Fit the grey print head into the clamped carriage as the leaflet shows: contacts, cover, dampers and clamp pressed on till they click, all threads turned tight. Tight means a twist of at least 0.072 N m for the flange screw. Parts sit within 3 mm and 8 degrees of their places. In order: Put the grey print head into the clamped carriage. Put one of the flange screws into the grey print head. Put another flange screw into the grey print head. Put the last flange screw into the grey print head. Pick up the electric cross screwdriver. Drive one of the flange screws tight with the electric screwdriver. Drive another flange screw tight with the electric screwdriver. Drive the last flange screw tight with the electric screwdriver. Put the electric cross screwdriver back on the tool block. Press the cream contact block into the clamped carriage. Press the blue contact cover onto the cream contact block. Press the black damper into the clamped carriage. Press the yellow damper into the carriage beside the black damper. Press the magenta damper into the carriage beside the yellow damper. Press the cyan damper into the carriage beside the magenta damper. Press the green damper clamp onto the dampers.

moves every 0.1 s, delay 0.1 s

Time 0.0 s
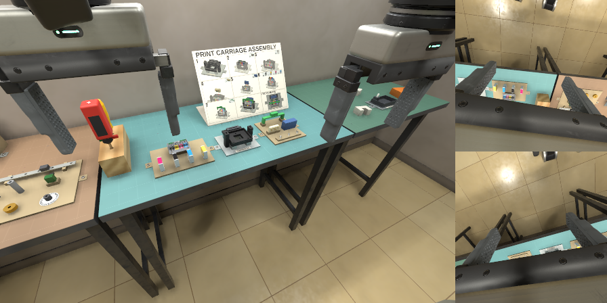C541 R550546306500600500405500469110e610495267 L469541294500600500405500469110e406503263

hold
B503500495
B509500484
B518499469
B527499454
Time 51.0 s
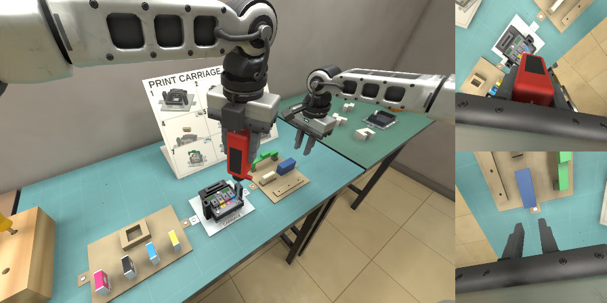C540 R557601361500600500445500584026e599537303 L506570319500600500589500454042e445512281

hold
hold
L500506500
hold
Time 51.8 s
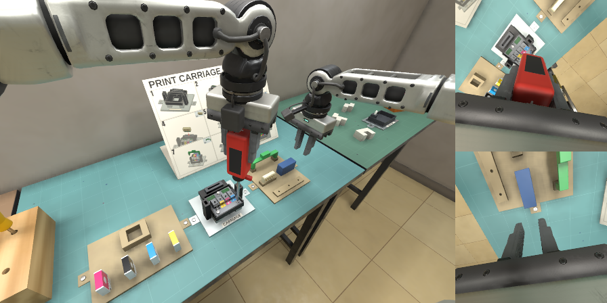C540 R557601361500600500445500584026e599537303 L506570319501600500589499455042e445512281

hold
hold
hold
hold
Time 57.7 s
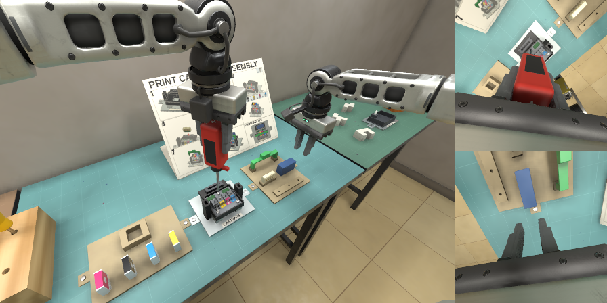C540 R557601361500600500445500584026e599537303 L494569325501600502589500455042e436513281

hold
hold
hold
hold
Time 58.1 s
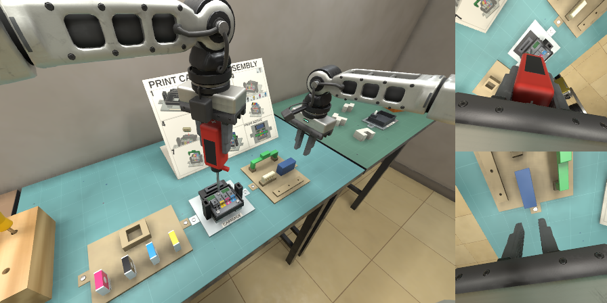C540 R557601361500600500445500584026e599537303 L494569325501600501589500455042e436513281

L500508500
hold
hold
hold
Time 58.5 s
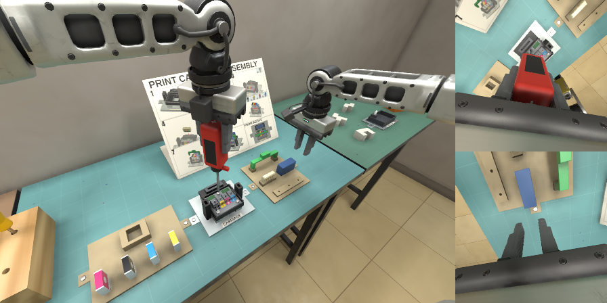C540 R557601361500600500445500584026e599537303 L494569325501600502589500454042e436513281

hold
hold
hold
hold
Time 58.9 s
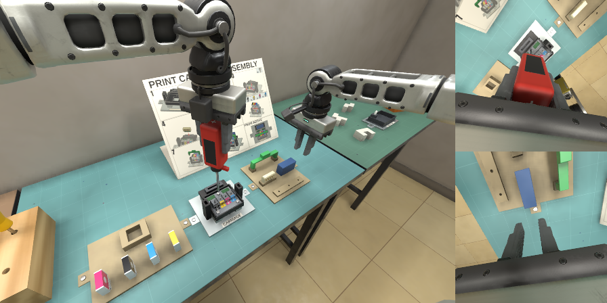C540 R557601361500600500445500584026e599537303 L494569325501600502589500455042e436513281

hold
hold
hold
hold
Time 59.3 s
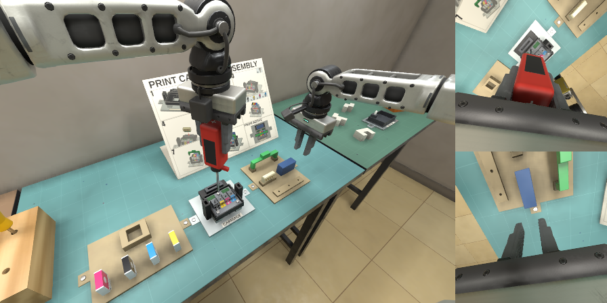C540 R557601361500600500445500584026e599537303 L494569325501600502589500455042e436513281

hold
hold
hold
hold
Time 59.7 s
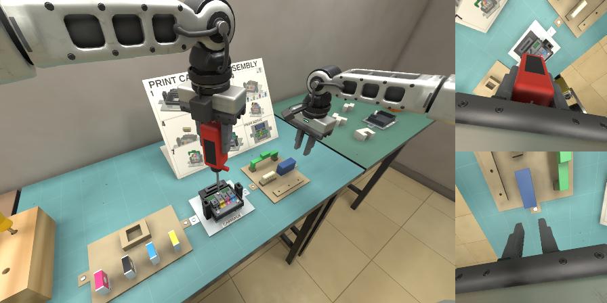C540 R557601361500600500445500584026e599537303 L494569325501600502589500455042e436513281

hold
hold
hold
hold
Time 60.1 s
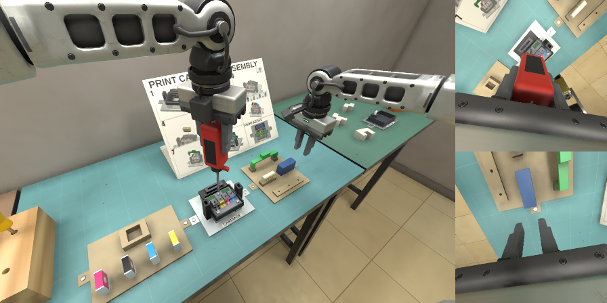C540 R557601361500600500445500584026e599537303 L494569325501600502589500455042e436513281

hold
hold
hold
hold
